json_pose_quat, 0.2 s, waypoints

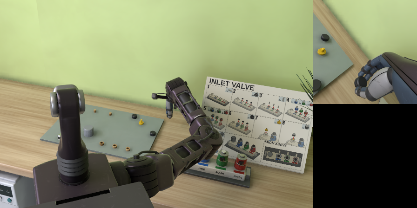R 562 -467 99, 0 -1 -100, 92 -39 1, 18, tips 12 23 104, 21 53 106, 5 54 105, -8 34 52, -17 33 47. Base. Camera -566 66 877, 79 -33 -51, -36 -93 5
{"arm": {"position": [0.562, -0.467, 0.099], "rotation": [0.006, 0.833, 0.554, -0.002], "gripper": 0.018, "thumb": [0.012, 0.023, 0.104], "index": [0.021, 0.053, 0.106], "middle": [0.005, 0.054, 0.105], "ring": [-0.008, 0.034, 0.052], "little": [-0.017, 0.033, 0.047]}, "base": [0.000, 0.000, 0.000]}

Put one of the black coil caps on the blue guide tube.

{"arm": {"position": [0.461, -0.483, 0.129], "rotation": [0.000, 0.860, 0.510, -0.001], "gripper": 0.004, "thumb": [0.013, 0.034, 0.101], "index": [0.019, 0.045, 0.103], "middle": [0.005, 0.051, 0.103], "ring": [-0.008, 0.034, 0.049], "little": [-0.018, 0.033, 0.044]}}
